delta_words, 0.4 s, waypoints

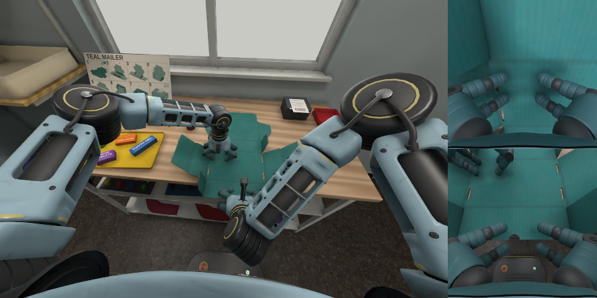R 54 489 202, 6 72 69, 100 0 -9, 39, tips 19 -28 112, 19 28 112, -19 27 112, -19 -27 112. L -16 521 381, 0 100 0, 100 0 -9, 39, tips 19 28 112, 19 -27 112, -19 -28 112, -19 28 112. Base. Head 6 50. Camera 520, 0 77 64, 100 0 0

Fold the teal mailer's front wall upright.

R left 2 down 40 away 4 tipaway 4 close 1t500499500i500500500m500500500r500499501 L left 1 down 11 near 1 tipaway 0 open 2t500503501i500497502m500497502r500506503 B500500500
